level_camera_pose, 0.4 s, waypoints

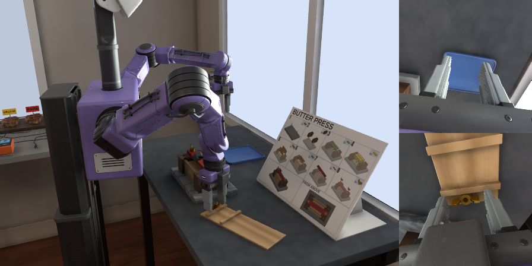R 30 621 1086, 0 100 0, -69 0 -72, 56. L 83 470 1636, 0 100 0, 93 0 36, 44. Base. Camera 651, -1 33 94, 100 3 0
R508655522500600500431500428056 L521618659500600500593500536044 B500500500

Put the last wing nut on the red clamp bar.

R507655522500600500431500428016 L521617659500600500593500537044
